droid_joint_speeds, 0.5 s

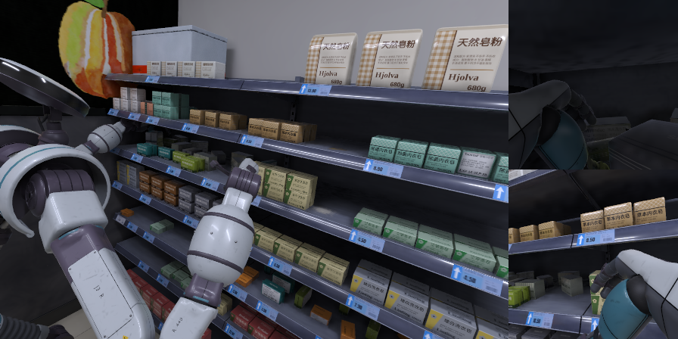R joints 19 56 44 129 96 -57 26, 556 -395 1211, 38 70 -61, 87 -4 49, 74, tips 22 11 153, 30 105 155, 6 106 154. L joints 86 51 -18 65 86 -47 -6, 962 568 1195, 57 -47 -67, -80 -15 -58, 65, tips 21 -15 153, 30 -101 155, 6 -101 155. Torso joints 422. Base. Camera -165 -951 1501, 81 53 -26, 57 -82 10

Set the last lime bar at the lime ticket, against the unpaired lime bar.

[0.00, 0.00, 0.00, 0.00, 0.00, 0.00, 0.00, 0.37, 0.000, 0.000, 0.000, 0.000, 0.000, 0.000, 0.000, 0.000, 0.000, 0.16, -0.07, -0.12, -0.20, 0.00, -0.27, -0.11, 0.45, 0.000, 0.000, 0.000, 0.000, 0.000, 0.000, 0.000, 0.000, 0.000, 0.000, 0.000, 0.000, 0.000]
